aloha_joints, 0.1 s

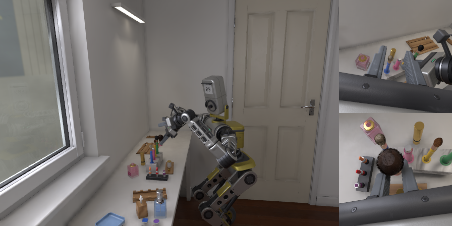R joints 110 -10 -85 80 -113 95 88, 473 132 183, 67 -1 -75, -1 -100 1, 20. L joints 78 68 -33 103 -68 68 -12, 470 248 334, 59 -72 -36, -77 -64 0, 32. Torso joints 218. Base. Camera 583 1533 678, -12 -97 -21, -99 13 -3
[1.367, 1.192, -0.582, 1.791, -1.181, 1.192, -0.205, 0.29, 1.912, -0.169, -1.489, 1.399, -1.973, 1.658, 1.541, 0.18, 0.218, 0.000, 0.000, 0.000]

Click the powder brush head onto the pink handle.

[1.365, 1.193, -0.581, 1.791, -1.179, 1.191, -0.207, 0.29, 1.892, -0.183, -1.508, 1.381, -1.992, 1.634, 1.544, 0.01, 0.218, 0.000, 0.000, 0.000]
